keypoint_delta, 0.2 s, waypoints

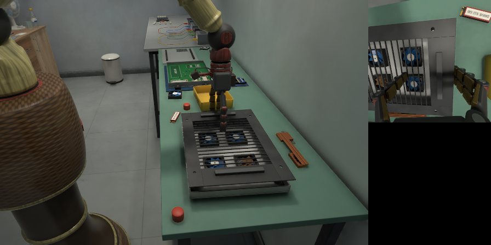R 109 444 724, 1 99 -12, -6 12 99, 120. Camera 493, -1 52 85, 100 3 0

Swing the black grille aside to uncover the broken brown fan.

R500497500500500510501499489
